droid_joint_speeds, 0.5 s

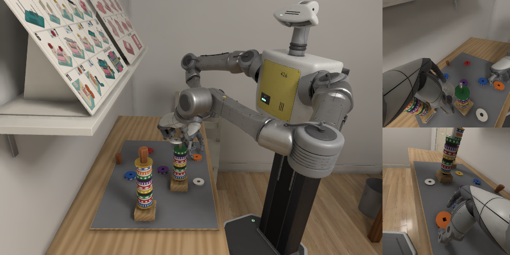R joints 46 74 -100 136 -1 -33 96, 391 -164 902, -19 29 -94, 89 46 -4, 41, tips 13 12 129, 16 90 131, 7 47 80, -11 44 71. L joints 69 53 -61 118 83 -56 37, 580 32 1114, -28 -20 -94, -68 73 5, 25, tips 15 -21 122, 17 -75 124, 7 -48 68, -11 -47 60. Torso joints 816. Base. Camera 882 816 1569, -38 -82 -44, -92 40 5

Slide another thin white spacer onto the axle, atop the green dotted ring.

[0.00, 0.00, 0.00, 0.00, 0.00, 0.00, 0.00, 0.61, 0.000, 0.000, 0.000, 0.000, 0.000, 0.000, 0.000, 0.000, 0.000, 0.000, 0.000, 0.000, 0.03, -0.01, 0.02, 0.01, 0.02, -0.03, 0.03, 0.91, -0.002, 0.004, 0.000, 0.000, -0.002, -0.002, 0.000, 0.000, 0.004, 0.000, 0.001, 0.003, 0.000, 0.000, 0.000, 0.000]
